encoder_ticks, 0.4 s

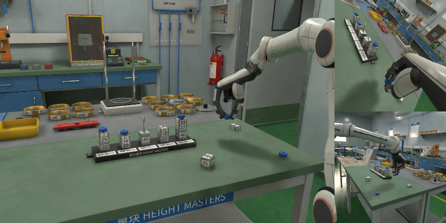R joints 21 13 89 15 70 -85, 653 -95 887, 0 0 -100, 84 54 0, 17, tips 21 48 176, 34 86 178, 8 86 178, -15 60 80, -31 59 72. Torso joints 267. Base. Camera -244 532 1219, 89 -36 -29, -38 -93 1
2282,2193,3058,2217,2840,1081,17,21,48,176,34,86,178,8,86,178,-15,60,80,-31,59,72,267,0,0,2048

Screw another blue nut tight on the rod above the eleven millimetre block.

2181,2178,2994,2155,2884,1185,2,23,63,172,33,77,176,8,80,175,-15,61,79,-30,59,72,267,0,0,2048
